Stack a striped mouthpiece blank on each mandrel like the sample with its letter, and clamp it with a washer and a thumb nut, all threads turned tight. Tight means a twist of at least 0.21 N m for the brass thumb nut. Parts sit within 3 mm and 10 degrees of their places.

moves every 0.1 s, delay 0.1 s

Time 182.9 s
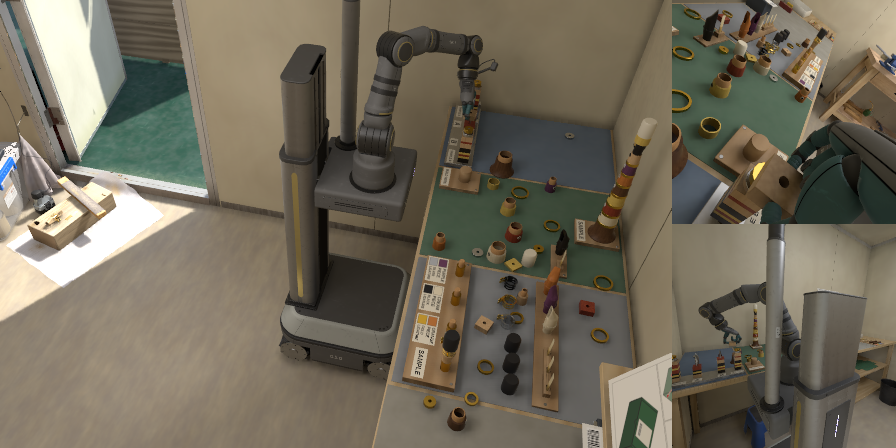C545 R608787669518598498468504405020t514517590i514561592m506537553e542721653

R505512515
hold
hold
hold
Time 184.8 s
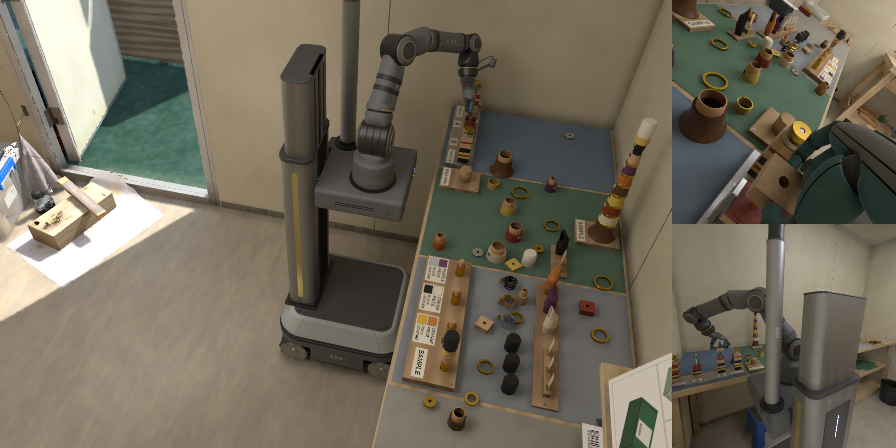C545 R612794681519598500475505403020t514517590i514561592m506537553e545728663

R500514499
R500511499
R500505498
hold
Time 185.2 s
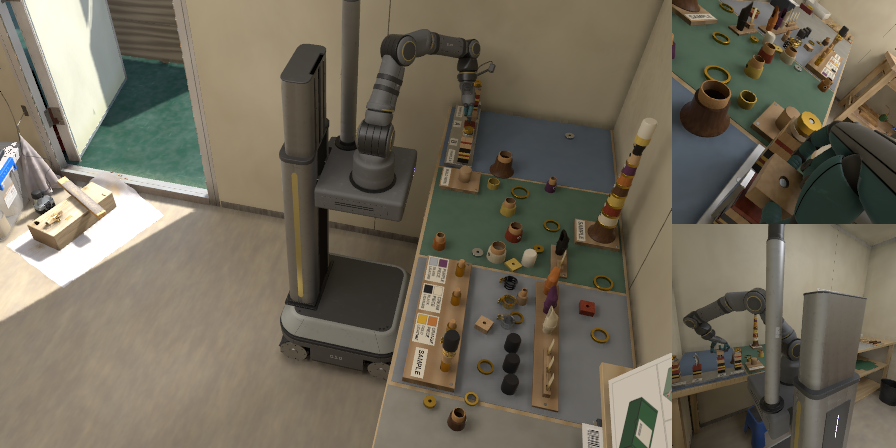C545 R612799681519598500475505403020t514517590i514561592m506537553e545729664

hold
R500506499499500501500
R500512500498500502500t500505498i501493498
R500515500497500502500t500502500i500498500
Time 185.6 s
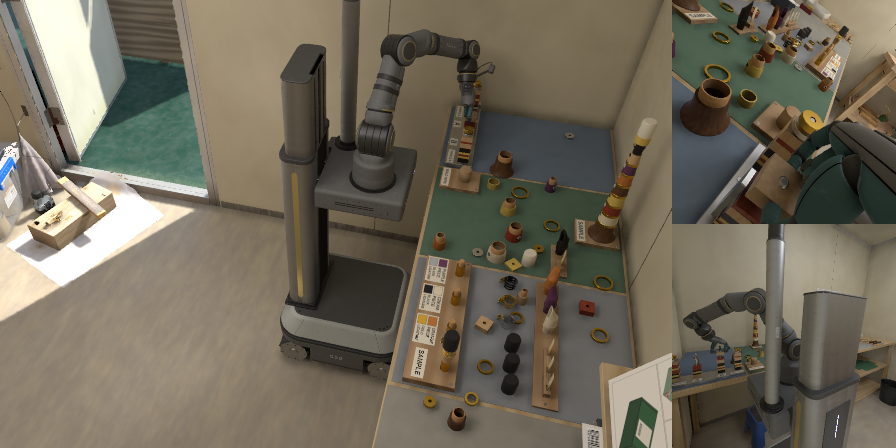C545 R612800681519598500475504403020t514517591i514561591m506537553e546729664

R500512500497500502500t500499500i500501500
R500507499497500501500t500498500i500501500
R500503499t499498500i500502500
Rt499497500i500502500
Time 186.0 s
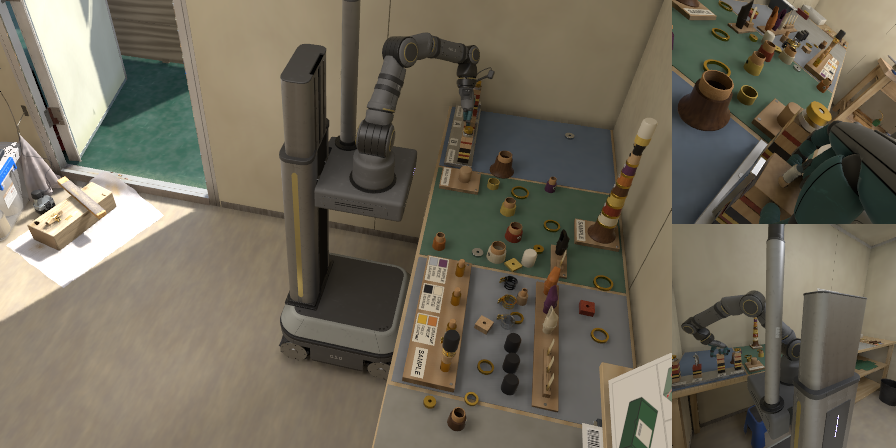C545 R612804681517599496475500403022t514515591i514562592m506537553e547732667

Rt499495500i499505499m500500501
Rt499496500m500499505
Rt500498500m500498506
R501498499t500499500i500502500m500499506
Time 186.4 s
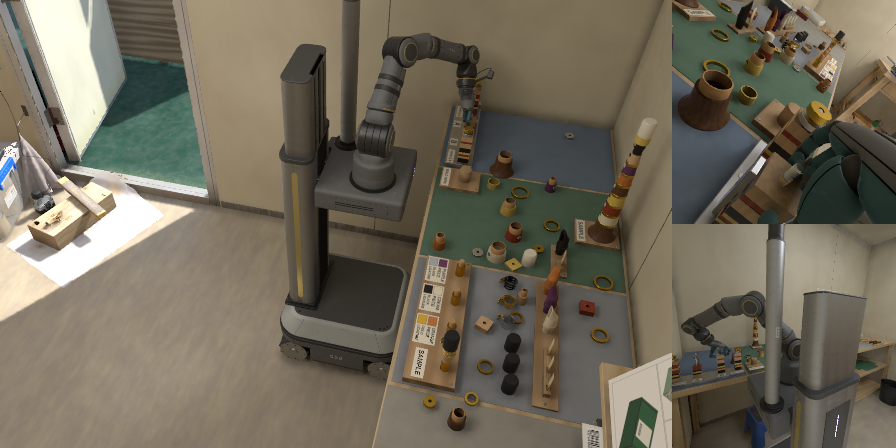C545 R612804681517598495475500403029t513511591i513567591m506537556e547732667

R501487498m500500505
R501476495500501500500
R502470482500502499500
R503471466500503499500
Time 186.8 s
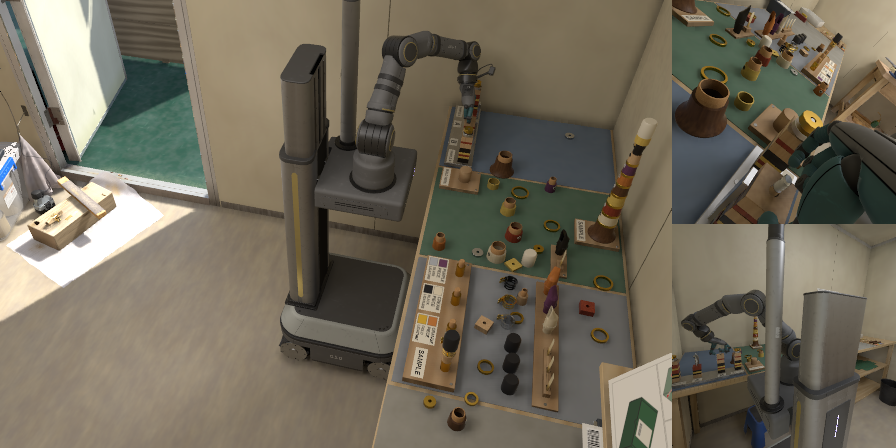C545 R612799680517598495474500403030t513510591i513568591m506536562e547731666

R505477447500504499500
R506484434500506498500
R507493426499506498500
R507499423499507498500
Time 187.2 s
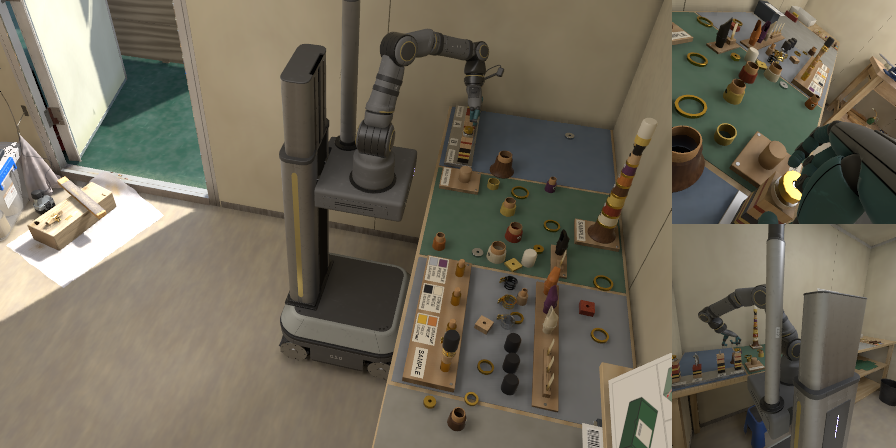C545 R614791661519598495469501405030t513510591i513568591m506536562e545723656

R507503422499506498500
R507505422499507498500
R507507423499506498500
R507509423498507498500
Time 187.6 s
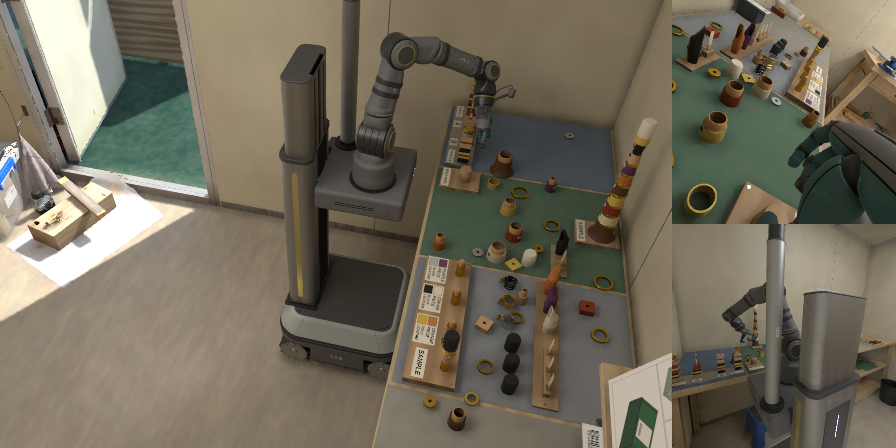C545 R616792632520598492461501408030t513510591i513568591m506536562e544718644

R507511423498506498500
R508513423498506498500e514504500
R508514424499506498500e520507504
R508515424499507497500
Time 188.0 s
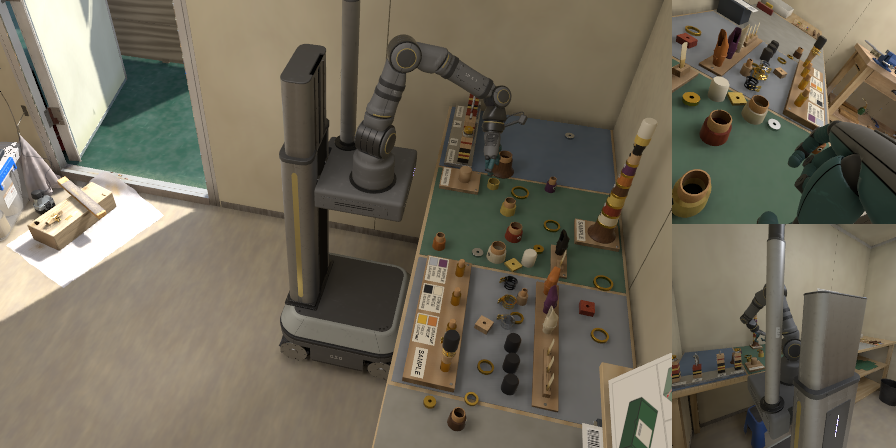C545 R618797604522597489454500411030t513510591i513568591m506536562e547718640

R507517424498507497500
R507519425498506498500
R508522426498506498500
R508524427498506498500
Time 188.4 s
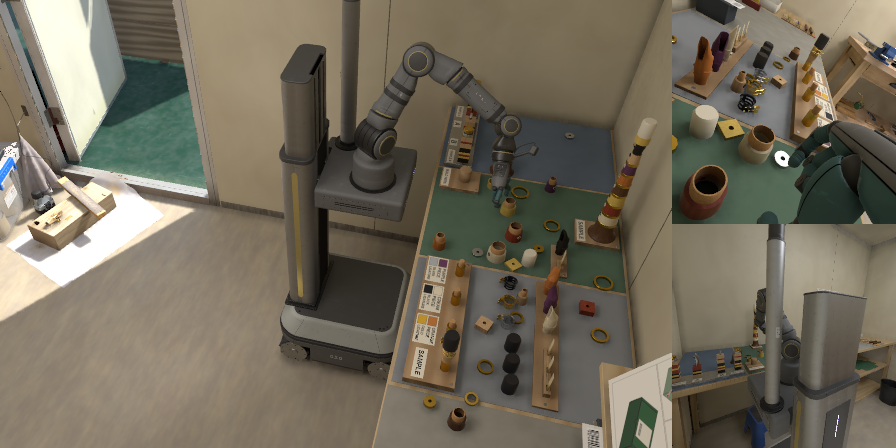C545 R621803577523596486446500416030t513510591i513568591m506536562e558723641

R508528429498506498500
R507532435499505498500
R505533450499503498500
R504530467499502498500
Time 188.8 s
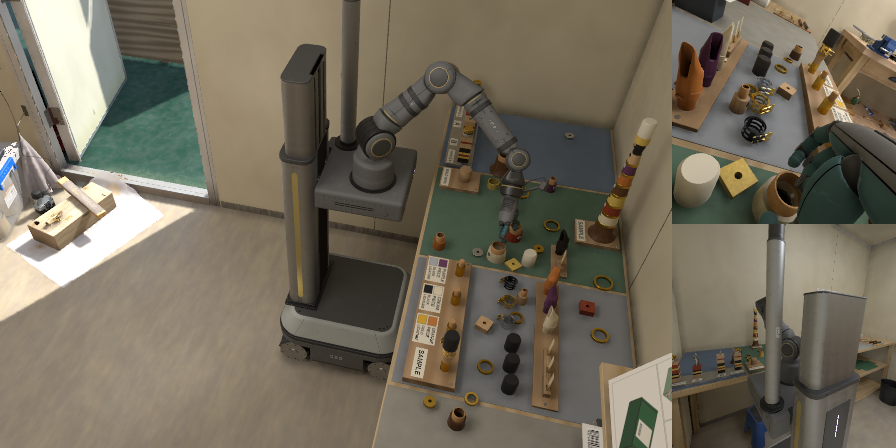C545 R623814552523596482440500420030t513510591i513568591m506536562e574733633

R503520484
hold
hold
R500500500
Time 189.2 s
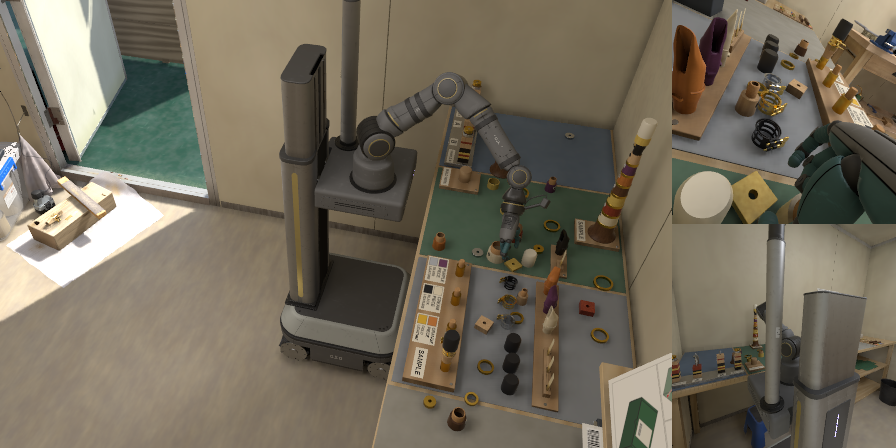C545 R624820545525595481439500421030t513510591i513568591m506536562e580739628

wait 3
R500500500
hold
hold
R504512497
R507522493500501500500
R508527492
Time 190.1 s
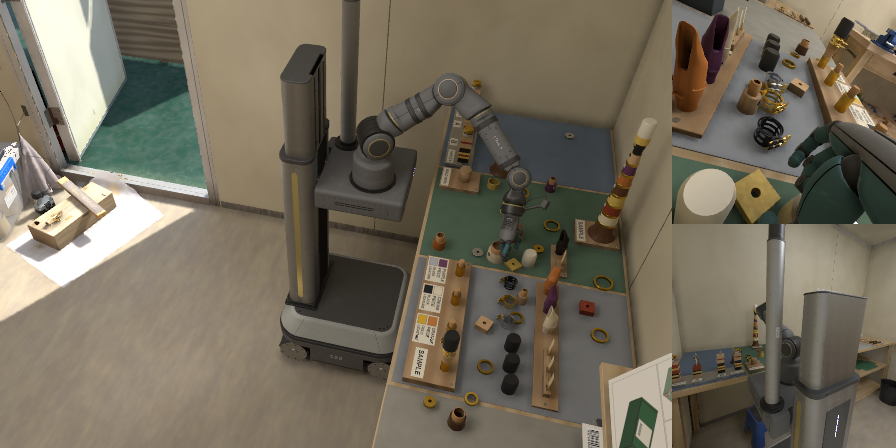C545 R624822545524595481439500421030t513510591i513568591m506536562e581739628

R506523494t500503499i500497500
R503515497t501505499i501495500
R501508498t501506500
Ri501495500
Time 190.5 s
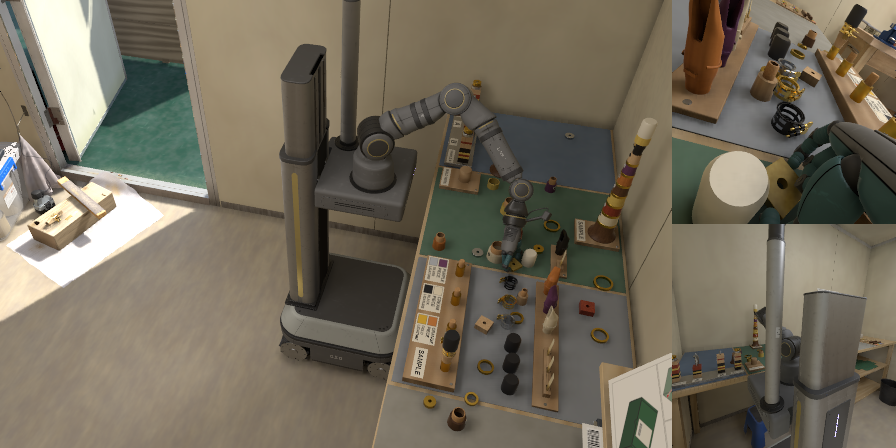C545 R626830543524595481438500421025t513513590i514565591m506536562e585746626

R500501500i500495500
Rt499499500i499499500
Rt499502500i500498499m500500499
Rt500505499i501495498m500500497
R500499500t500507499i501494498
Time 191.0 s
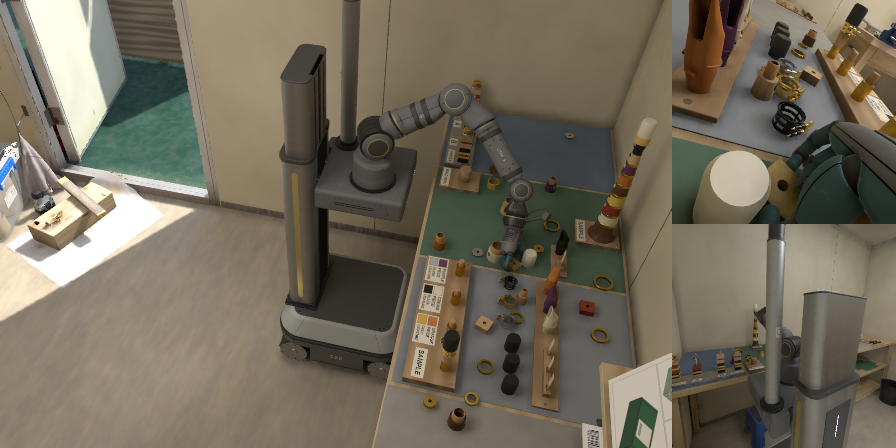C545 R626830543525595481438500421023t514514590i514562591m506536562e586746626

R500488500i501492498m500500497
R500475502t500506499i501494499m500500497
R499462512500499500500t500504500i500496500
R498456525501497500500t500503499i500498500m500500497
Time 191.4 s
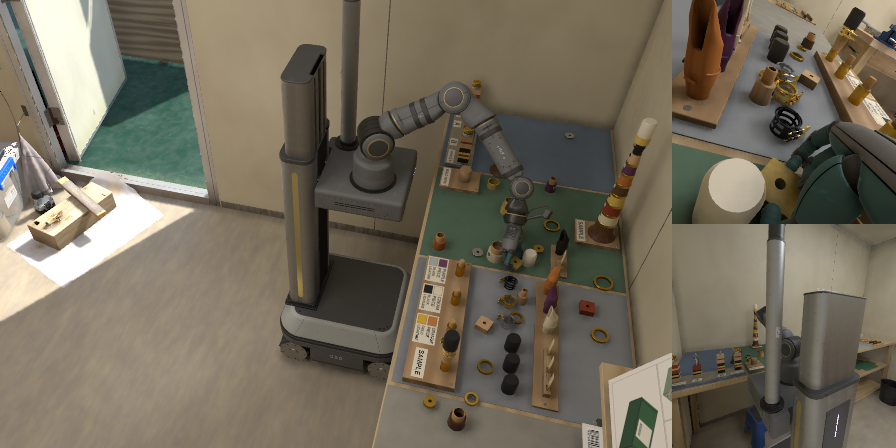C545 R626827543524595481439500421020t513516590i514560591m506536558e584744626

R497457543501494500500t500503499i500497499
R496461556501493499500t501504499i501495499
R496468565500492499500i501494498m500501498
R495473570500492500500t500505499i501493498
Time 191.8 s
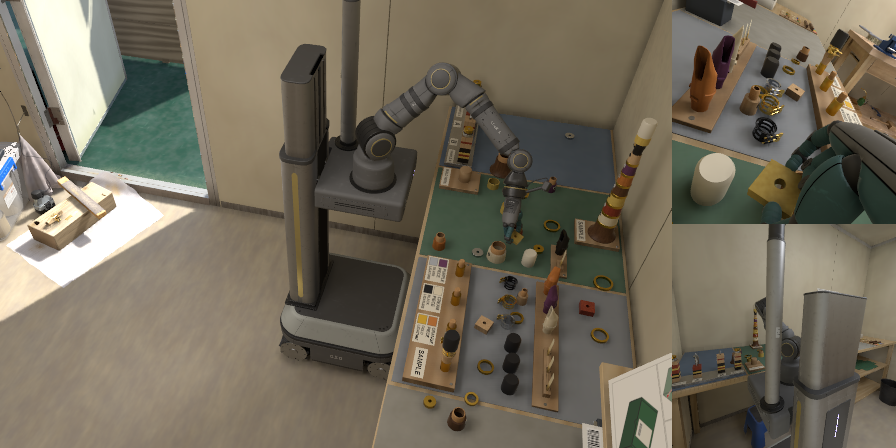C545 R626811557526595483443501418020t514517590i514561591m506536555e574732635

R495478572500491500500t500506499i501493498e454475517
R495480573501491500500t500507498i501492497m500501499
R495482573501491499500
R495484573501491499500
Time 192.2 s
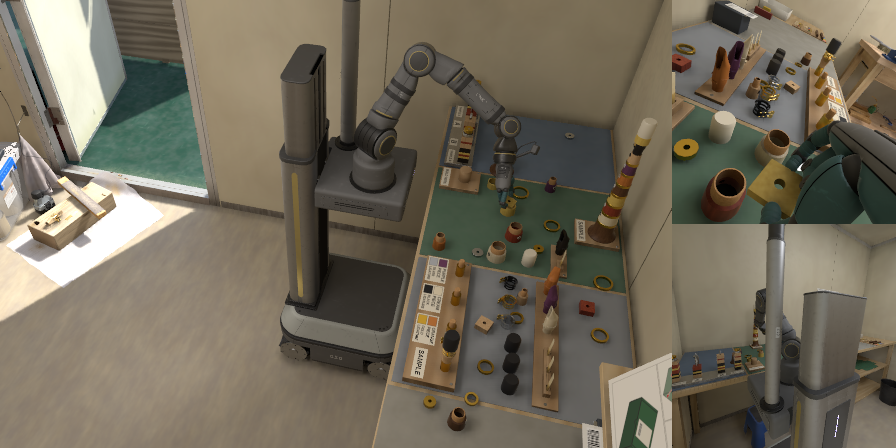C545 R624802583529595486453502412020t514517591i514561591m506537553e557722642

R495486574501491500500
R496487574501491500500
R496489575501491500500
R496489575501491499500
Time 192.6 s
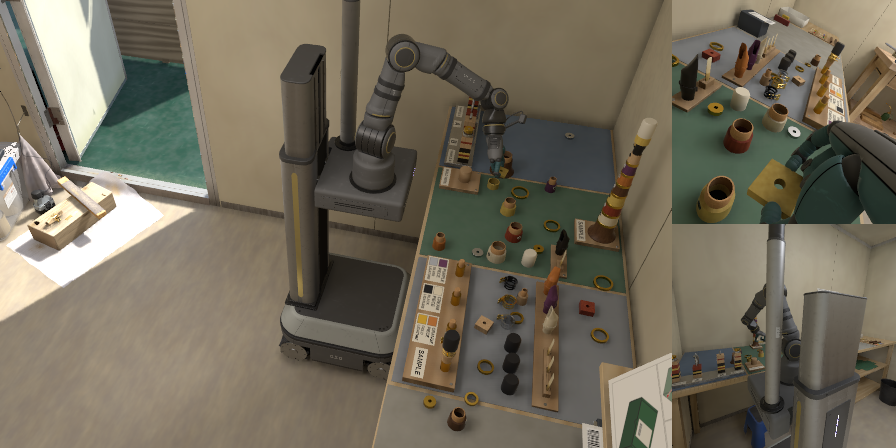C545 R623797610531594490463503407020t514517591i514561591m506538553e545718641

R495490575501491499500
R495491575501491499500
R495493574501491500500
R495493574501491500500
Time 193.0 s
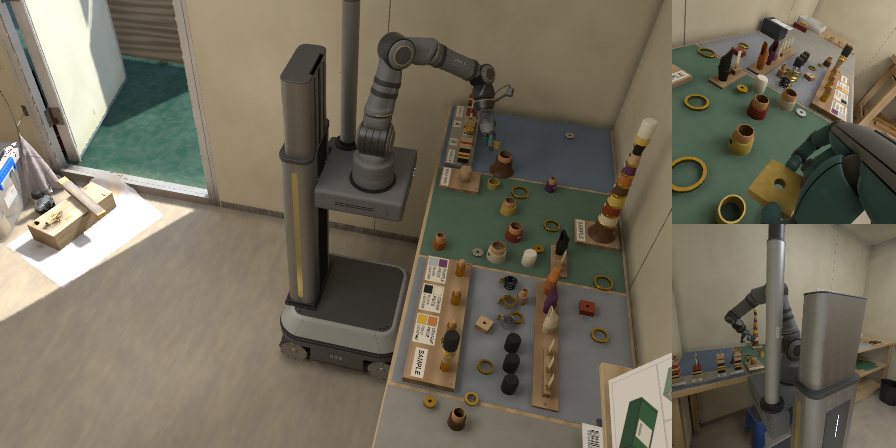C545 R621793638534594495474504403020t514517591i514561591m506538553e541718644

R496494574501491500500
R496495574501491499500
R496496574502491499500
R495497574502491499500
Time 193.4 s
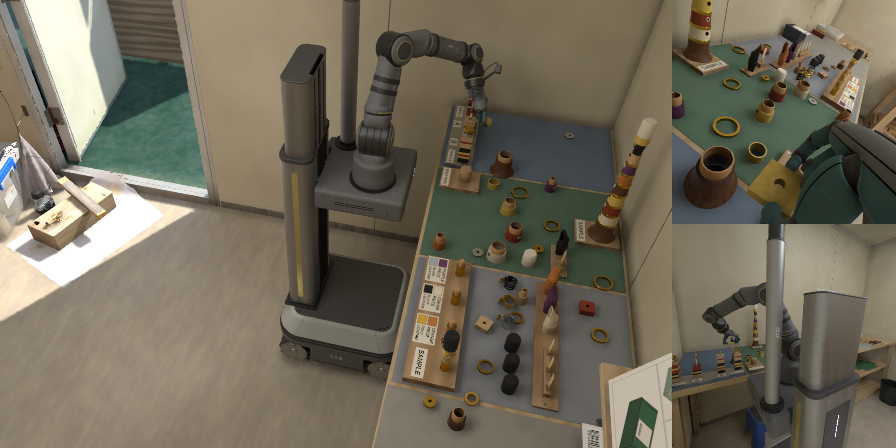C545 R620791666534594499485504401020t514517591i514561591m506538553e541722654

R495499572502491500500
R496502568501491500500
R497505556501492500500
R498507541501494499500
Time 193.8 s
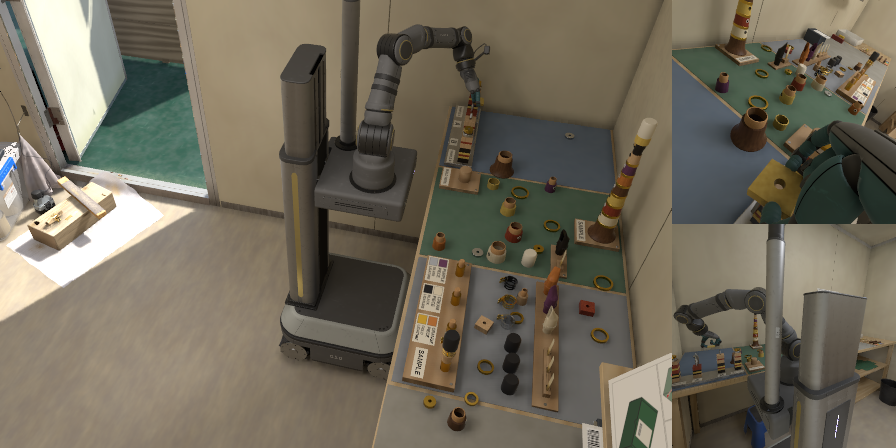C545 R618790693535594504497505400020t514517591i514561591m506538553e543730666

R499506523
Rt500506498i501494498
Rt500503499i501496499
Rt500502499i501497499
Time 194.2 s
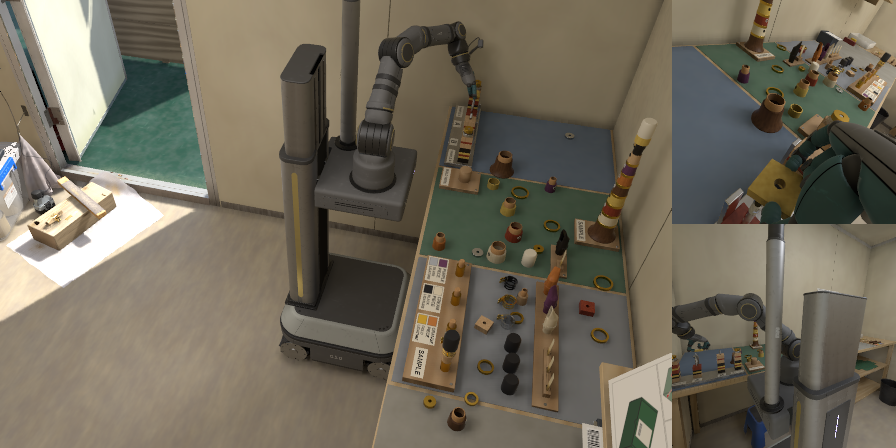C545 R617792705535593506502506400020t514517591i514561591m506538553e545735672

Rm500499501
hold
Ri500496499
hold
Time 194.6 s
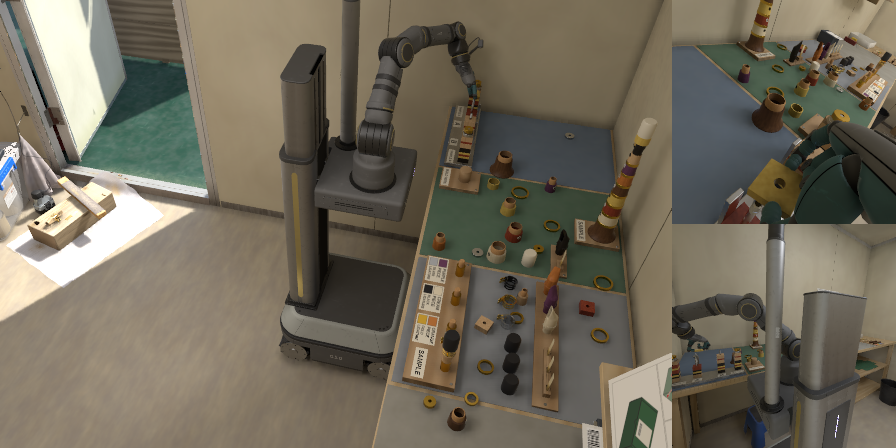C545 R617792705535593507502506400020t514517590i514562591m506537554e545735672

R501499498
hold
hold
R501499500500503497500
R501499502500506494500
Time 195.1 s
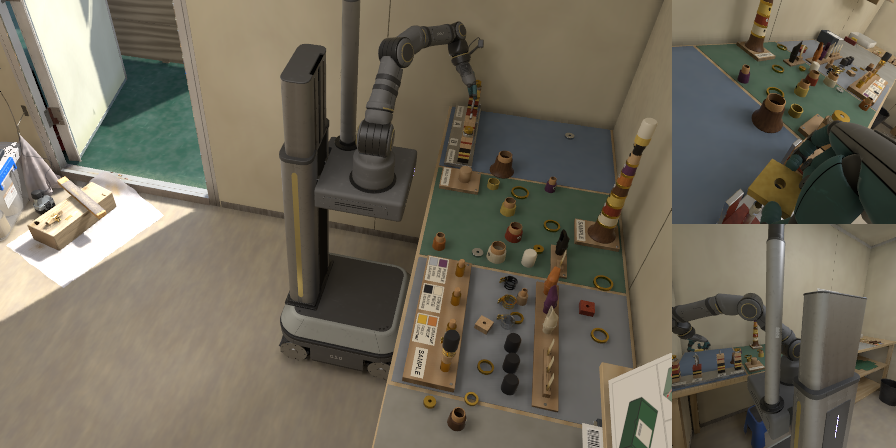C545 R618792704535593507502506400020t514517590i514562591m506537554e545735671

R502500504499508492500
R502500505499508491500
R503502505499509489500
R503504505499510489500
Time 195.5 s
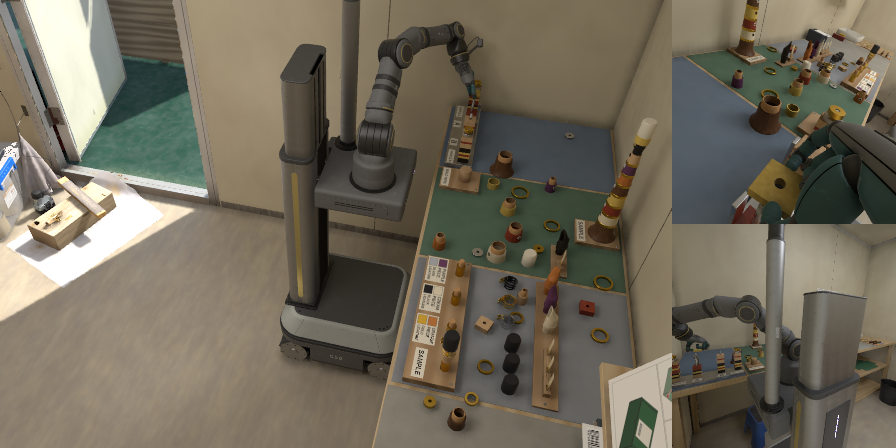C545 R618792706544590502494505400020t514517590i514562591m506537554e544738674

R502506504499508492500
R502507502499504495500
R501508499
R500510498e497505505
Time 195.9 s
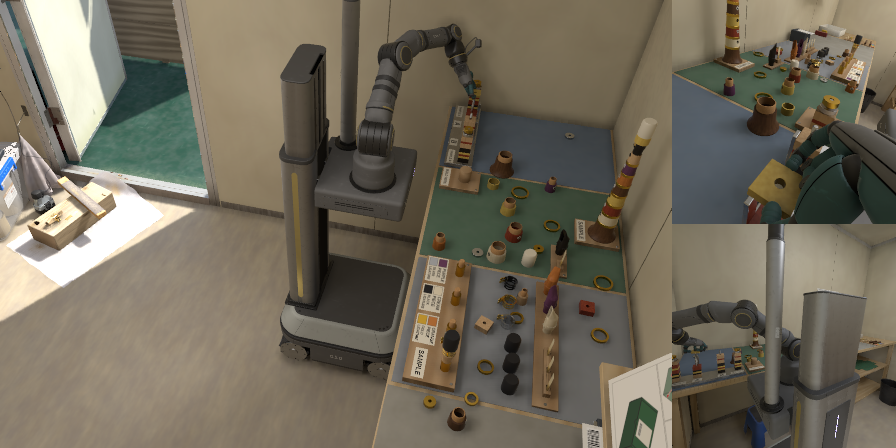C545 R619794708553585496485505401020t514517590i514562591m506537554e545742678

R500513499
R499515499m500500501
R500511498t500503499i501495499
Rt499502499i500496499
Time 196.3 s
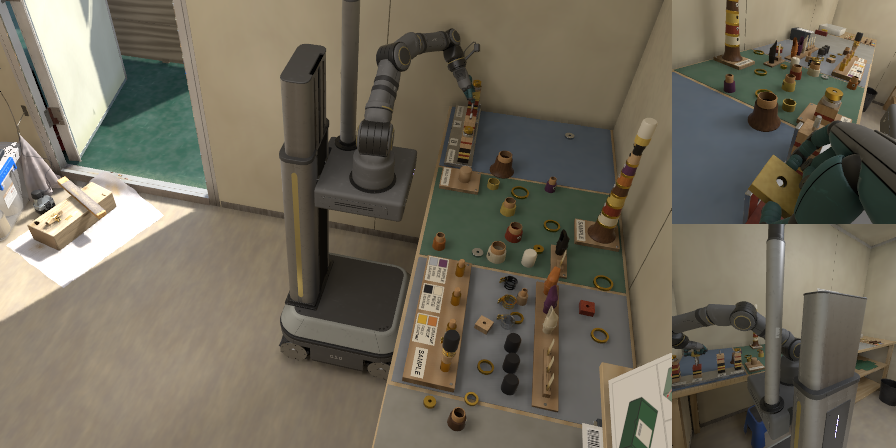C545 R619799708554584496485505401020t514517590i514561591m506537554e544744679

R500501498t499504499m500500499
Ri500495499
Rt499505499i501494499m500501498
R500501498500501501500t500507498i501493498
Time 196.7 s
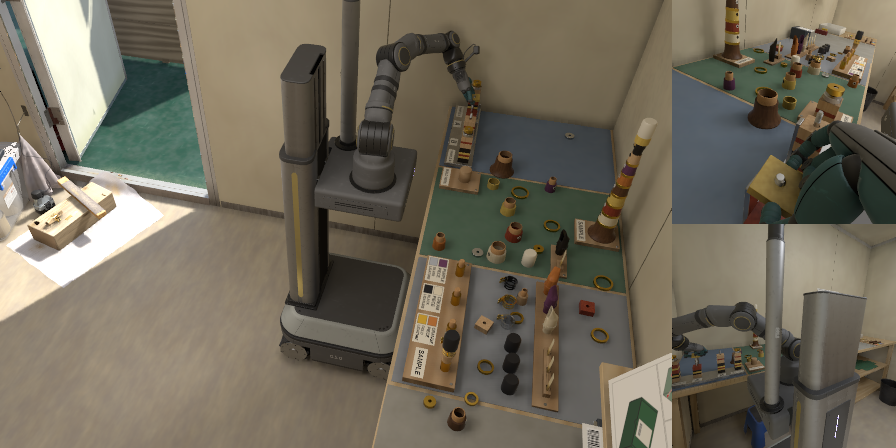C545 R619800708554584496485505401020t514517590i514561591m506537554e544744679

R501502499501503500500
R501505499501505500500
R501506500500506500500
R501508500500505501500
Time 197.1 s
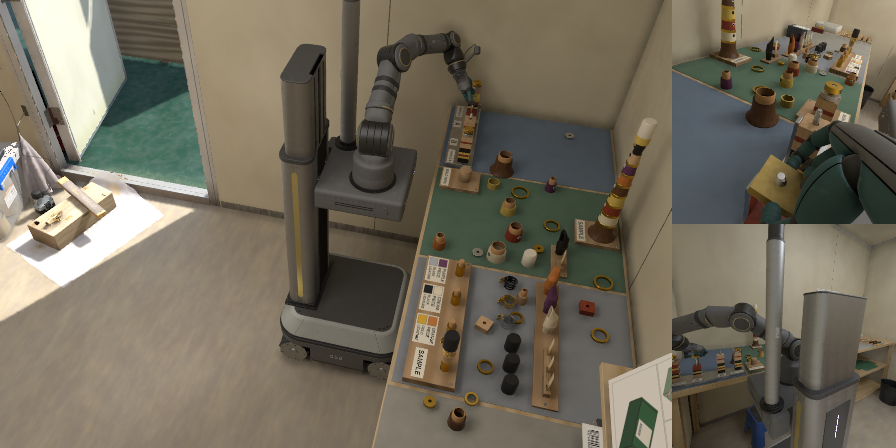C545 R619800708554584495482506402020t514517590i514560591m506538553e545745680

R501499499500498500500
hold
hold
hold
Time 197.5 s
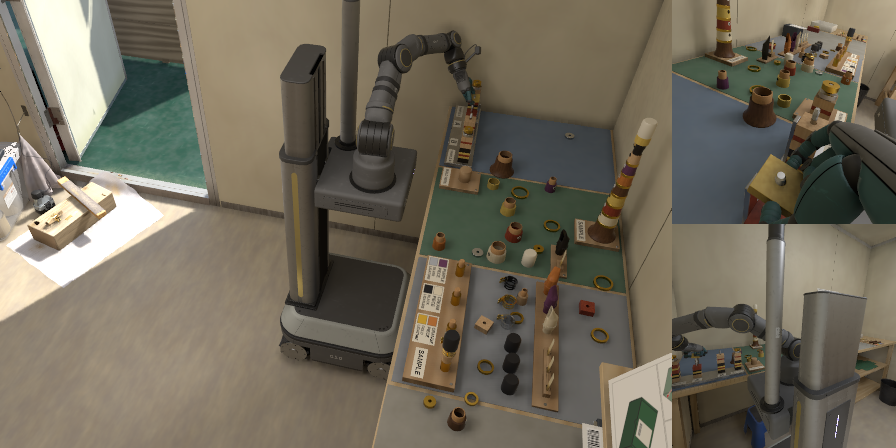C545 R619800708553584494481505402020t514517590i514560591m506538553e545746680

hold
hold
R501493498501498500500
R501487498501497500500t500504499i501495499
R500483498500497500500t500502499i500496499
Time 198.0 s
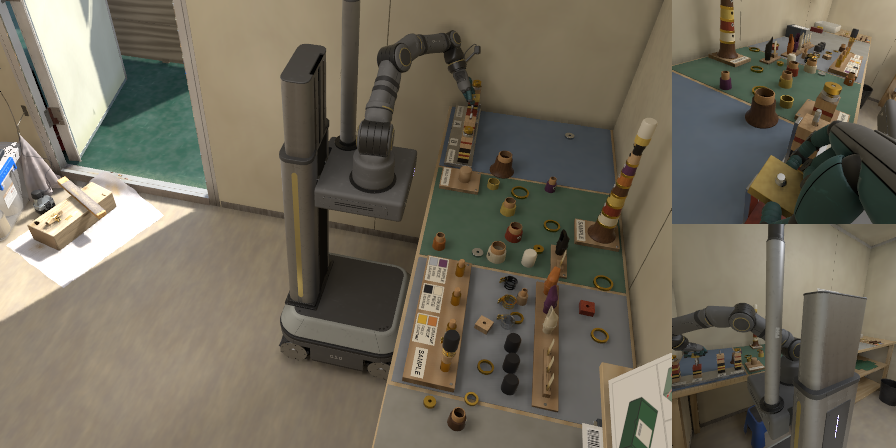C545 R619799708554584495483506402020t514517590i514561591m506538553e544745680

R500485498500498501500i500497499m500499501
R500487496501495505500
R499489494502492509500
R498492492502490511500t500501500m500500501
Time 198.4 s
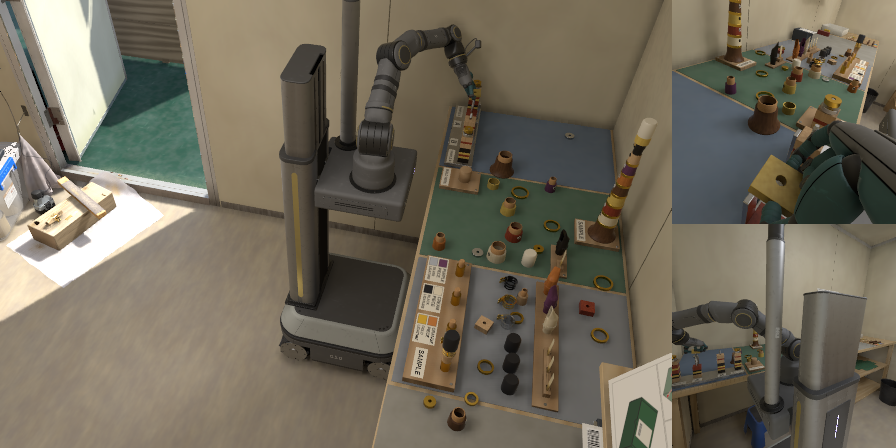C545 R619794707551586499488506401020t514517590i514562592m506537553e544742678

R498494493501491510500
R498496494501491510500
R498497494501492509500
R499498495501494506500
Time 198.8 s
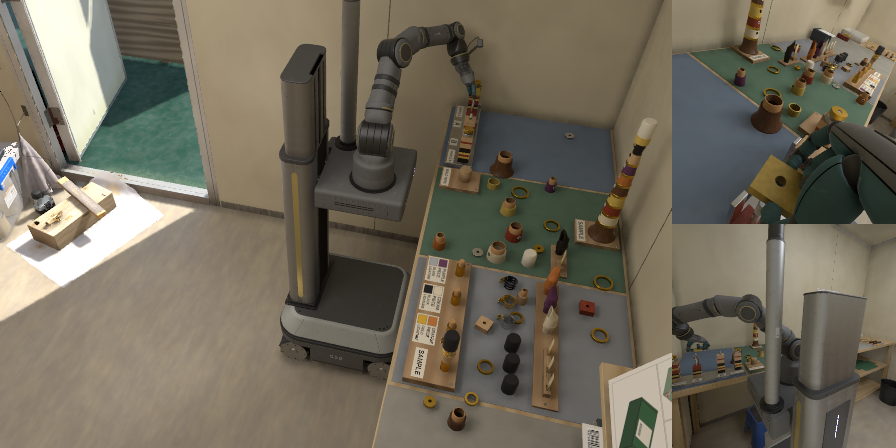C545 R618792705539592506499507400020t514517591i514561591m506537554e544737673

R500499497500497503500
hold
hold
hold
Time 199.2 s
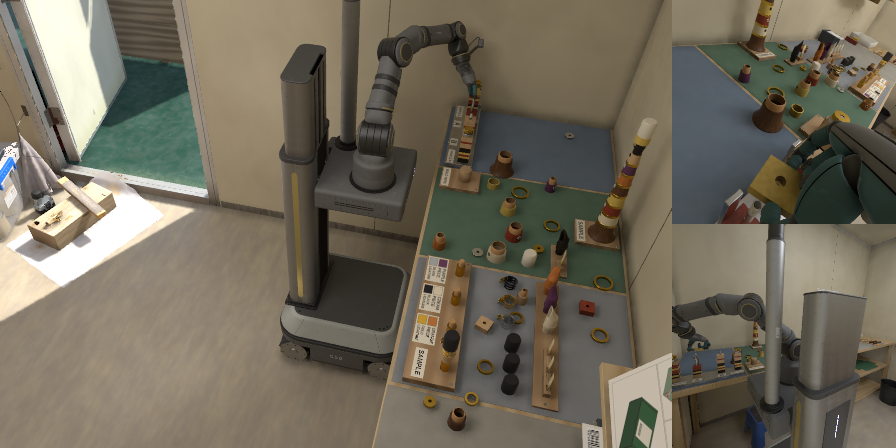C545 R617792704535593507502507400020t514517591i514561591m506537554e544735672

R501501503499508498500
R503502507498515497500
R504505509497519496500
R504507508497517496500
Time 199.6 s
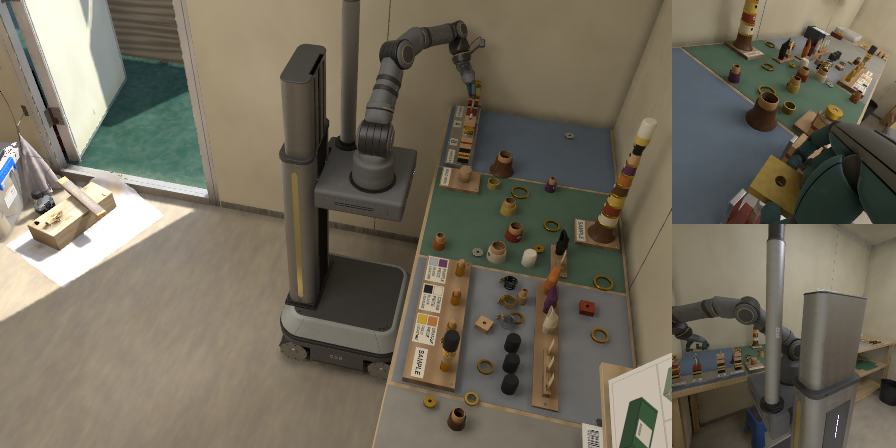C545 R618792706538593501491505401020t514517591i514561591m506537554e546738674

R502508505498512497500
R501508502
R500507499
R500507498
